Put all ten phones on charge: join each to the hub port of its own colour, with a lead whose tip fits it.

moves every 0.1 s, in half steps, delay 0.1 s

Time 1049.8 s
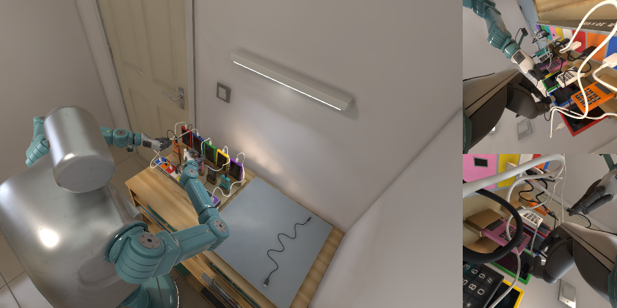C545 R484719468560526575422500562006t518532606i518563608m506543574e505700352 L442711479561527575422500563003t516466624i516442626m506455563e326676447

R497502501502500501500i501495500
Rt500502500i500495500
R503504499i500495500
R503508499t500502500i500495500
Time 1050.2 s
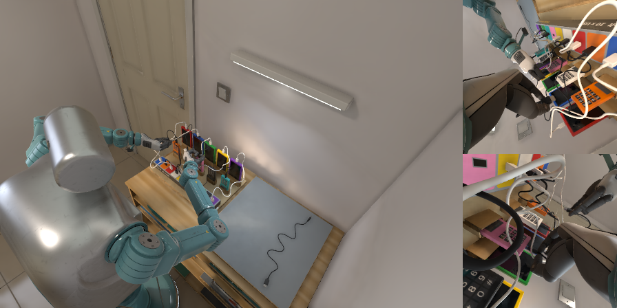C545 R484719468560526576422499562000t517536606i519556608m506543574e504701352 L442711479561527575422500563003t516466624i516442626m506455563e326676447

R503510499t501502500i501495500
R500512500501500503500t501501499i501497498e498502499
R503516499t502508496i502491495m500500498
R503522499t502513492i502487491m500500497
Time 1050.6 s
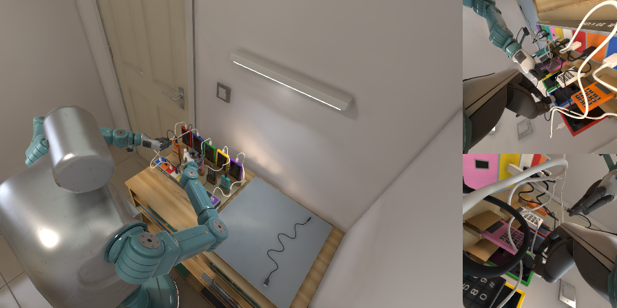C545 R483720468560526576422498562000t517536606i519554608m506543574e504701352 L442710478561527575422500563003t516466624i516442626m506455563e326676447

R502524497501502503500t503514492i503485491m500500497
R502526497m500500497
R504526498i502486491m500500497
R504526498m500500497
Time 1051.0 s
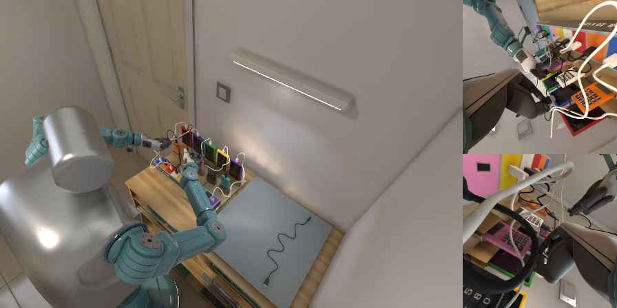C545 R483721468560525576422496562000t514538605i519554608m506543570e503703351 L442710478561527575422500563003t516466624i516442626m506455563e326676447

R504526498m500500497
hold
Rm500500497
hold
hold
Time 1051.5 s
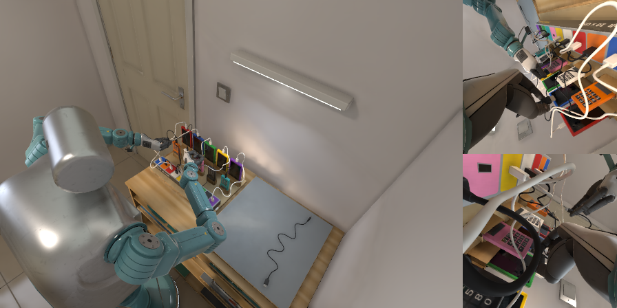C545 R483721468560525576422496562000t513538605i519554608m506543566e503703351 L442710478561527575422500563003t516466624i516442626m506455563e326676447

R504512498497500498500t506512494m500501498
R506502499
R506502499497500498500
R504502498
